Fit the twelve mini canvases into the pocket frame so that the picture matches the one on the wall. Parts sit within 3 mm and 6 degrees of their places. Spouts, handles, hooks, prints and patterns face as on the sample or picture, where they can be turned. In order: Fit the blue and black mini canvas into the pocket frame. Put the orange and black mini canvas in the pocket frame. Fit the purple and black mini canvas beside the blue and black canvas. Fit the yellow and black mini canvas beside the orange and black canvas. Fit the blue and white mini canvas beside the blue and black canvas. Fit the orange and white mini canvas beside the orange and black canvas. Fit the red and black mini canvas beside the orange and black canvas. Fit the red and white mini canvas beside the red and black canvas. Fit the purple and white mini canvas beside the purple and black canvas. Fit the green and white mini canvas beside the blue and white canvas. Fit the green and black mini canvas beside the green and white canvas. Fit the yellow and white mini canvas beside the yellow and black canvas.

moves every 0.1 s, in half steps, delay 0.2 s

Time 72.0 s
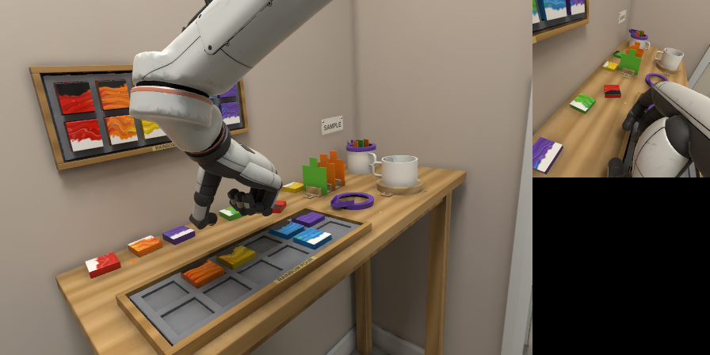C515 R474553389471591530573501569031t522530658i523603659m509562605r486557594l470555584e558458300

R395502514505496505500
R397508514
R412520511503498504500
R431532509503496506500
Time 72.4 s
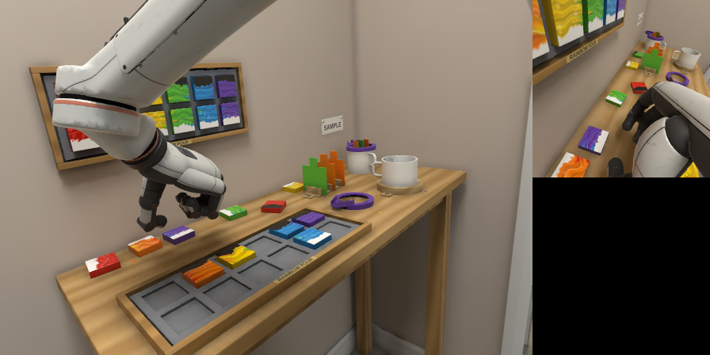C515 R450553392469590531572500570031t522530658i523603660m509562605r486557594l470555584e540464307

R461528508
R486516503
R500504500
hold
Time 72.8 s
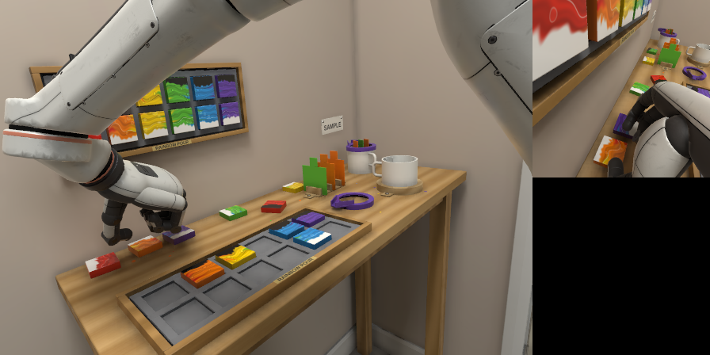C515 R435560394468589532571500571031t522530658i523603660m509562605r486557594l470555584e527471311

hold
hold
hold
R504498499
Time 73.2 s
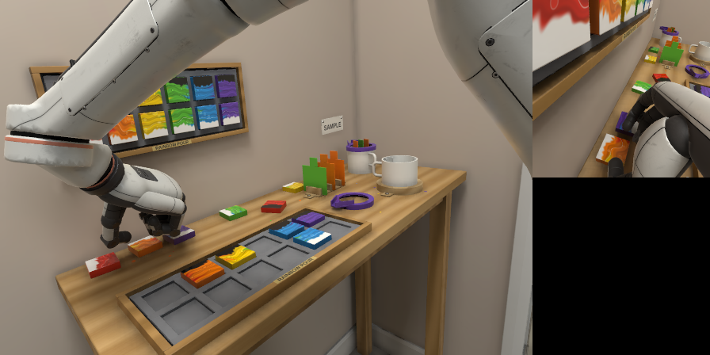C515 R434560394467589532570500571031t522530658i523603660m509562605r486557594l470555584e527471311

hold
R504496499
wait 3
R496508503
R489518508
